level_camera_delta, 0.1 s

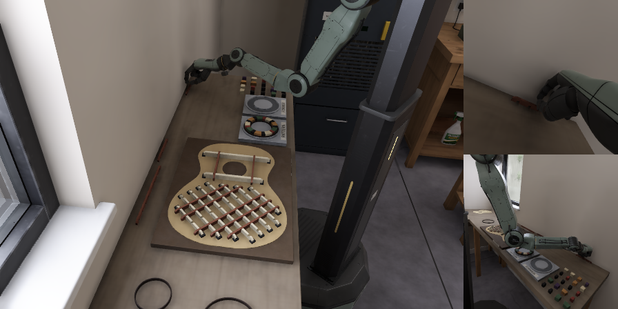R -137 835 1606, -41 91 6, -86 -41 31, 0, tips 24 66 140, 27 88 149, 7 49 78, -13 45 71. Base. Camera 865, 3 61 79, 100 -5 0

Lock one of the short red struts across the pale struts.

R500506502501500501500t500501500i502513501m500500499r500500500 B500500500
